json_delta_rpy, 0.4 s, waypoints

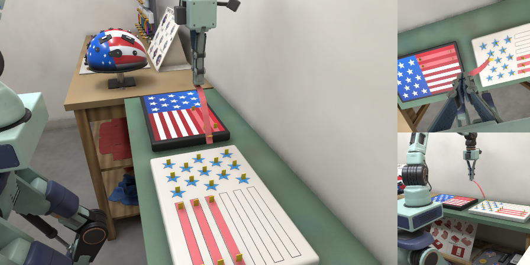R 512 -26 214, 0 1 -100, 0 -100 -1, 0. Base. Camera 331 -677 442, 23 84 -50, 96 -27 -1

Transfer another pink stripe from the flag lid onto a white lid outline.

{"arm": {"position": {"x": -3.9, "y": -155.0, "z": -0.1}, "rotation": {"roll": -0.3, "pitch": 0.0, "yaw": 0.0}}}
